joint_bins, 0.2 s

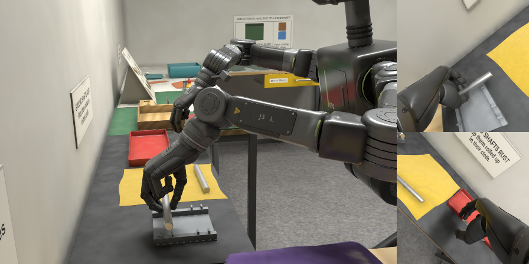R joints 110 47 -96 117 -115 67 -121, 517 -130 882, 0 0 -100, 96 29 0, 33, tips 15 23 124, 23 70 126, 7 70 125, -10 40 66, -21 39 59. L joints 87 62 -73 100 60 -68 43, 588 327 853, 0 0 -100, -100 -5 0, 10, tips 15 -34 124, 24 -59 125, 7 -59 125, -10 -42 56, -22 -41 51. Torso joints 178. Base. Camera 571 1098 1212, -7 -96 -26, -100 8 -3

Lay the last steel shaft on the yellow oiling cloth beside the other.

128 128 128 128 128 128 128 86 128 128 128 128 128 128 128 128 128 128 128 128 128 128 128 130 119 129 140 122 114 145 0 128 128 128 128 128 128 128 128 128 128 128 128 128 128 128 128 128 128 128
